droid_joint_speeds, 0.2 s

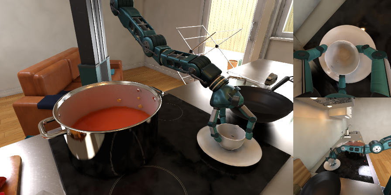R joints 48 55 36 18 -30 145, 566 -525 56, 21 -36 -91, -84 40 -35, 80, tips 0 -52 152, 41 23 152, -40 23 152. Torso joints 724. Camera 370 -1003 420, -14 88 -46, 99 16 -1

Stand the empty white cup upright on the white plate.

[0.00, 0.00, -0.03, 0.02, 0.02, -0.02, 0.54, 0.000, -0.096, 0.015, 0.125, 0.070, 0.040, -0.130, 0.070, 0.035, 0.000]
